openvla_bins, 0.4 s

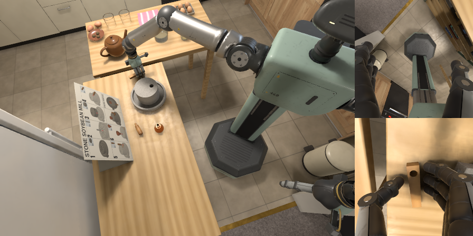R -264 -314 1296, 5 44 90, 52 76 -40, 33, tips 0 -26 144, 23 24 146, 0 24 146, -23 24 147. L 403 240 584, 4 41 91, -88 -42 23, 126, tips 0 76 145, 23 -74 147, 0 -74 147, -23 -74 147. Base. Camera 1065, -4 -41 -91

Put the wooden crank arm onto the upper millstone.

128 129 129 128 128 128 56 128 131 128 128 125 128 128 125 128 128 125 128 128 128 128 128 128 128 255 128 128 128 128 128 128 128 128 128 128 128 128 128 128 128
